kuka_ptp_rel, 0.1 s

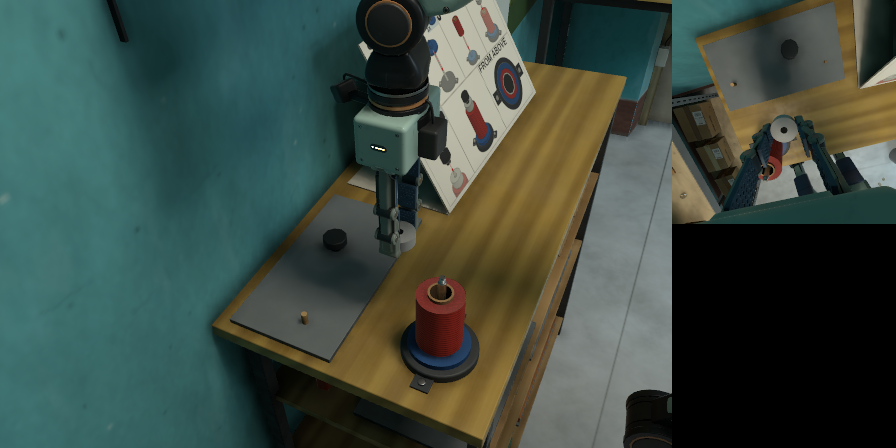R joints -3 33 -4 94 2 52 11, 557 6 135, 2 -1 -100, -20 -98 0, 40. Torso joints 360. Camera 413 554 643, 29 -70 -66, -95 -31 -9

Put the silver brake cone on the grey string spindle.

PTP_REL {A1 -1.60, A2 -2.70, A3 0.11, A4 2.19, A5 -0.27, A6 0.48, A7 1.79}
GRIP(32.2)
